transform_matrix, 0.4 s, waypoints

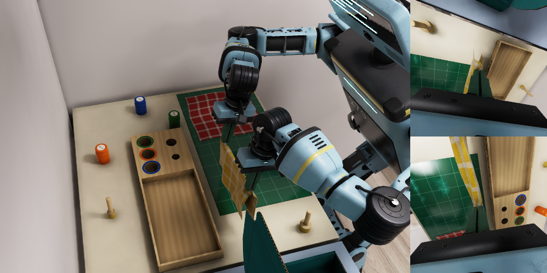R 543 -70 175, 20 2 -98, 98 1 20, 2. L 545 123 177, 19 2 -98, 98 0 19, 2. Base. Camera 894 788 1066, -23 -69 -69, -95 31 1
right matrix: -0.011 0.980 0.200 0.543 1.000 0.007 0.017 -0.070 0.015 0.200 -0.980 0.175; gripper: 0.002
left matrix: -0.006 0.982 0.190 0.545 1.000 0.002 0.020 0.123 0.019 0.190 -0.982 0.177; gripper: 0.002
base: 0.000 0.000 0.000

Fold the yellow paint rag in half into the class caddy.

right matrix: -0.011 0.979 0.203 0.542 1.000 0.009 0.015 -0.070 0.013 0.203 -0.979 0.176; gripper: 0.000
left matrix: -0.008 0.982 0.191 0.544 1.000 0.004 0.024 0.124 0.023 0.191 -0.981 0.178; gripper: 0.000
base: 0.034 -0.010 0.124
